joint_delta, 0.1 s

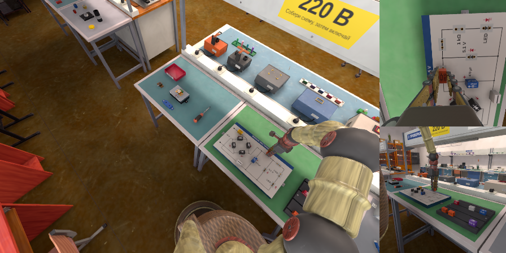R joints -20 41 34 76 0 29 100, 610 209 76, -1 0 -100, -99 -17 1, 19. Torso joints 383. Base. Camera 17 247 1054, 26 37 -89, 82 -57 0

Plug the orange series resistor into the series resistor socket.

R501504501498500498499481 B500500500
